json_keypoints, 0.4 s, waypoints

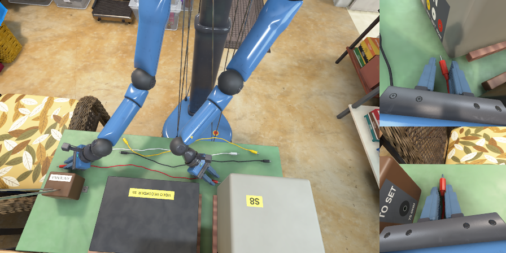R 542 -605 18, 18 -80 -57, -98 -22 0, 15. L 575 29 19, 42 70 -58, 86 -52 0, 28. Base. Camera 768 -112 872, -46 3 -89, -3 100 5
{"right": {"points": [520.1, -509.3, 87.3, 558.5, -601.4, 18.4, 524.7, -609.0, 18.5]}, "left": {"points": [524.5, -55.0, 88.2, 595.8, 16.6, 19.1, 554.4, 41.5, 19.2]}, "base": [0.0, 0.0, 0.000]}

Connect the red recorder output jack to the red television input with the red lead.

{"right": {"points": [521.6, -511.7, 87.9, 560.0, -603.8, 19.0, 526.2, -611.4, 19.0]}, "left": {"points": [524.6, -54.8, 88.8, 583.9, 24.0, 19.7, 566.8, 34.4, 19.7]}, "base": [0.2, -0.1, 0.000]}
